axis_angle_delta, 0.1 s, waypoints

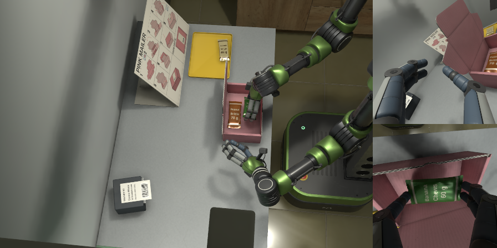R 458 75 90, 20 22 -96, 0 97 22, 98, tips 0 -57 145, 12 58 146, -12 58 147. L 523 292 207, 75 -66 -2, -47 -52 -71, 29, tips 0 24 145, 12 -23 147, -12 -22 146. Base. Camera 518 962 1831, 10 -41 -91, -99 -10 -6

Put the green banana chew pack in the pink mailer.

right position: 0.1 0.1 -7.0; rotation: -0.96 0.29 0.02 11.9; gripper: 8.4; thumb: 0.0 1.7 0.1; index: 0.0 -1.4 0.1; middle: 0.0 -1.5 0.1
left position: 0.0 0.0 0.0; gripper: 3.0; thumb: 0.0 0.1 0.0; index: 0.0 0.0 0.0; middle: 0.0 0.0 0.0
base: 0.0 0.0 0.0
